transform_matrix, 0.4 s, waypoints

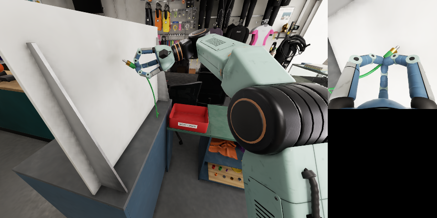R 548 146 454, 21 92 -34, 75 7 66, 1, tips 0 -5 134, 6 6 128, -8 10 134. Base. Head -17 32. Camera 69 183 562, 81 -25 -53, -30 -95 0
matrix: -0.625 0.751 0.215 0.548 0.393 0.065 0.917 0.146 0.674 0.658 -0.336 0.454; gripper: 0.001; thumb: 0.000 -0.005 0.134; index: 0.006 0.006 0.128; middle: -0.008 0.010 0.134
base: 0.000 0.000 0.000
head: -0.303 0.553

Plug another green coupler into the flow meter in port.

matrix: -0.601 0.750 0.276 0.540 0.307 -0.102 0.946 0.131 0.738 0.653 -0.169 0.518; gripper: 0.012; thumb: 0.000 0.014 0.117; index: -0.008 -0.005 0.115; middle: 0.015 -0.008 0.109
